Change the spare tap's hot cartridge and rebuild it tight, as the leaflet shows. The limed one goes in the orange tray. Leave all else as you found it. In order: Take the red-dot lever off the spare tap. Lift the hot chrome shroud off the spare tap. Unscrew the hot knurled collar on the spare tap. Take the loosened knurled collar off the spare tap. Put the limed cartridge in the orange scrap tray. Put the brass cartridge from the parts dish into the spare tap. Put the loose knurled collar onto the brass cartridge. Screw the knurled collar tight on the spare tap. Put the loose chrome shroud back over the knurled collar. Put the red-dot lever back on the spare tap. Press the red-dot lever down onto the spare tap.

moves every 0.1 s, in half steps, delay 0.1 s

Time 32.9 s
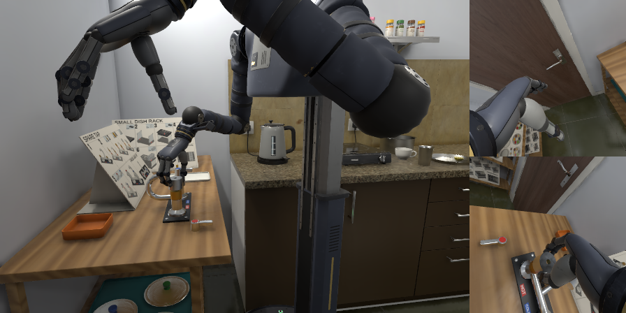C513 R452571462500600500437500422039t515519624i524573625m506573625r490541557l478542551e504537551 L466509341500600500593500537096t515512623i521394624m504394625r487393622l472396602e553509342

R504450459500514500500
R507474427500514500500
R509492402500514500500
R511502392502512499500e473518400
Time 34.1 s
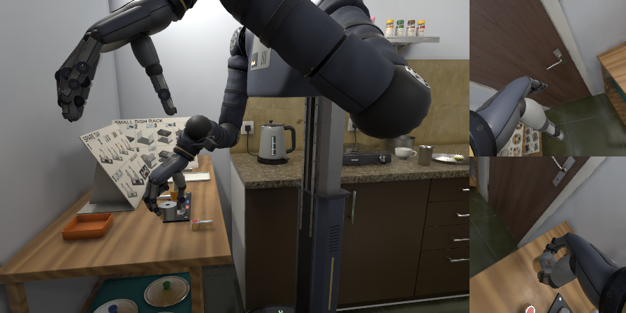C513 R457579416500600501414501449039t515519624i524573625m506573625r490543556l478542551e493543508 L466509341500600500593500537096t515512623i521394624m504394625r487393622l472396602e553509342

R500570504498512501500
R500544504498508501500
R501520502
hold
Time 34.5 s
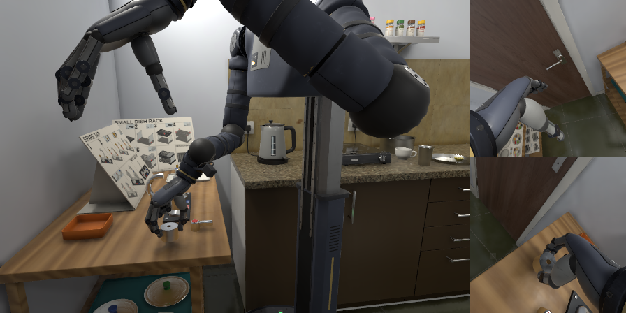C513 R457592416500600500411500455039t515519624i524573625m506573625r490543556l478542551e498544507 L466509341500600500593500537096t515512623i521394624m504394625r487393622l472396602e553509342

hold
hold
hold
hold
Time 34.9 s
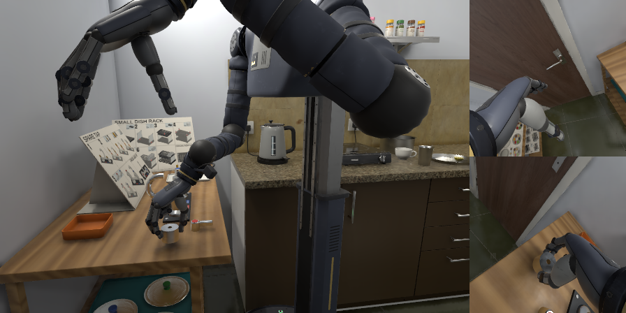C513 R458592416500600500411499455039t515519624i524573625m506573625r490543556l478542551e498544507 L466509341500600500593500537096t515512623i521394624m504394625r487393622l472396602e553509342

R500506500
R498512501502500499500
R499514503
R499514503
